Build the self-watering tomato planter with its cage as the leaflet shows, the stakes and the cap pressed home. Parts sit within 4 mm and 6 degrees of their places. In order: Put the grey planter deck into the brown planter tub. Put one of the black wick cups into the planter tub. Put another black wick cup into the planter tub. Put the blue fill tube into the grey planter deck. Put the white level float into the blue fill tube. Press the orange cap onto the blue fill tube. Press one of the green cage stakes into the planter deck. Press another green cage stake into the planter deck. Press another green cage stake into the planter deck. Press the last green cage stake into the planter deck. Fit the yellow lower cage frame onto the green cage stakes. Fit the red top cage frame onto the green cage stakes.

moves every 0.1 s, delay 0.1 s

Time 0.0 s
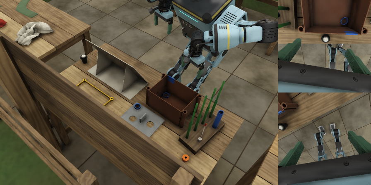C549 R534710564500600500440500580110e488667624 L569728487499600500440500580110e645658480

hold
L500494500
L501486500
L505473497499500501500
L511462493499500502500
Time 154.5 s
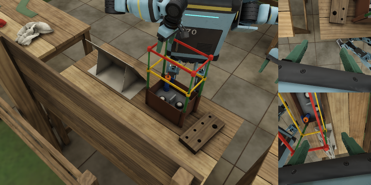C549 R524667468488599511433500426080e471633500 L654702451474595483443499582079e724662511

R473473517e485484527
R479478513e490484523
R486486509e494488517
R493494504e497493509
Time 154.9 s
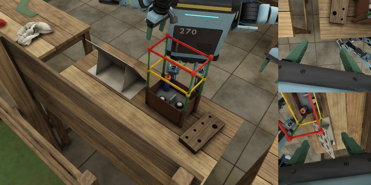C549 R514656475488599511433500426080e464628511 L654702451474595483443499582079e724662511

R498499500
hold
hold
hold
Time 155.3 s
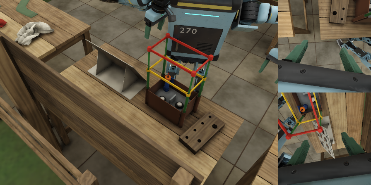C549 R513655475488599512433500426080e464626514 L654702451474595483443499582079e724661511

hold
hold
hold
hold
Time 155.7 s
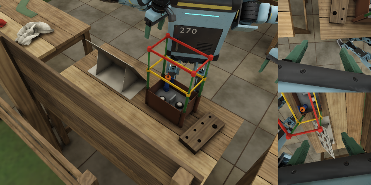C549 R513655475488599511433500426080e464626514 L654702451474595483443499582079e724661511

hold
hold
hold
hold
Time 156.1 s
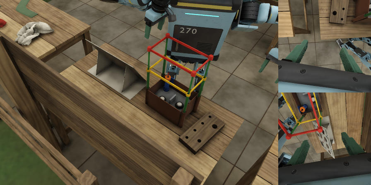C549 R513655475488599511433500426080e464626514 L654702451474595483443499582079e724661511

done
